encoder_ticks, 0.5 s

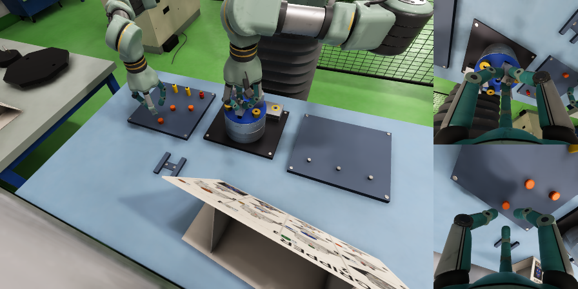R joints 83 48 -81 93 -133 114 87, 530 -299 83, 0 0 -100, -16 99 0, 33, tips 0 -24 147, 21 12 147, -21 13 147. L joints 92 14 -82 89 -127 117 5, 503 2 157, -1 -6 -100, 85 -53 2, 13, tips 0 15 146, 10 -7 145, -14 -8 146. Torso joints 376. Base. Camera 937 171 590, -52 -32 -79, -41 91 -10
2988,2597,1123,3106,539,3346,3039,33,0,-24,147,21,12,147,-21,13,147,3091,2205,1117,3064,604,3384,2100,13,0,15,146,10,-7,145,-14,-8,146,376,0,0,2048

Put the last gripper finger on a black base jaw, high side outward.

2988,2597,1123,3106,539,3346,3039,33,0,-24,147,21,12,147,-20,12,147,3072,2206,1112,3069,594,3369,2110,0,-1,3,140,5,-3,142,-2,4,138,376,0,0,2048
